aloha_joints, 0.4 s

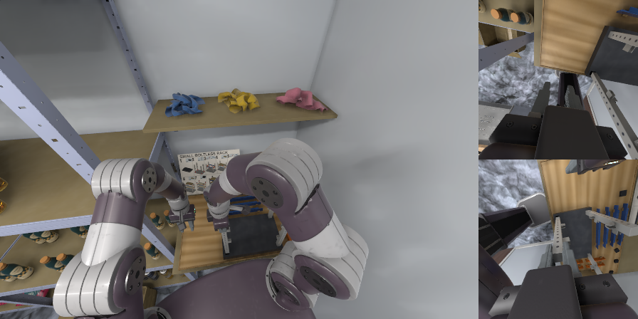R joints -30 -4 35 117 0 32 -50, 296 -51 366, 0 0 -100, 98 -18 0, 19. L joints -16 33 19 105 0 33 6, 382 95 273, -17 5 -99, -18 -98 -2, 32. Torso joints 983. Base. Camera 20 -26 983, 68 -23 -69, -32 -95 0
[-0.282, 0.584, 0.326, 1.827, 0.001, 0.576, 0.107, 0.34, -0.529, -0.073, 0.617, 2.043, 0.001, 0.553, -0.865, 0.21, 0.983, 0.000, 0.000, 0.000]

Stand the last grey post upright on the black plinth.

[-0.282, 0.583, 0.327, 1.828, 0.001, 0.575, 0.107, 0.34, -0.540, -0.070, 0.623, 2.045, 0.001, 0.542, -0.853, 0.00, 0.983, 0.000, 0.000, 0.000]
